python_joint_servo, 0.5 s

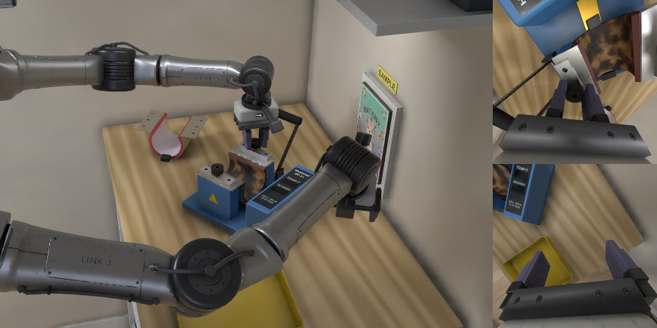R joints 70 11 -52 55 -111 79 -33, 715 -56 235, 20 44 -88, 91 -41 0, 94. L joints 66 37 -64 64 -112 92 -66, 647 340 151, 0 0 -100, -100 -2 0, 28. Torso joints 523. Camera 275 -979 1003, 21 80 -56, 97 -25 2
right.servo_j([1.218, 0.194, -0.913, 0.952, -1.932, 1.380, -0.577])
right.gripper.move(0.094)
left.servo_j([1.159, 0.643, -1.118, 1.113, -1.950, 1.600, -1.159])
left.gripper.move(0.028)
torso.move(0.523)

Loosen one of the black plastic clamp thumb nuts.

left.servo_j([1.116, 0.625, -1.023, 1.113, -2.015, 1.639, -0.030])
left.gripper.move(0.000)
